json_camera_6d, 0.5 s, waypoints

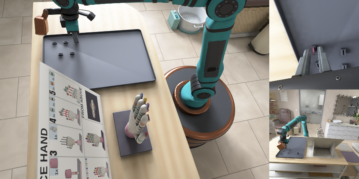R -275 -243 840, -12 46 88, 22 88 -43, 18. Camera 692, 12 -46 -88
{"arm": {"position": [-0.275, -0.243, 0.840], "rotation": [0.968, -0.137, 0.209, 0.218, 0.875, -0.432], "gripper": 0.018}}

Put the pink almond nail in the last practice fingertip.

{"arm": {"position": [-0.274, -0.243, 0.840], "rotation": [0.968, -0.137, 0.210, 0.218, 0.875, -0.432], "gripper": 0.000}}
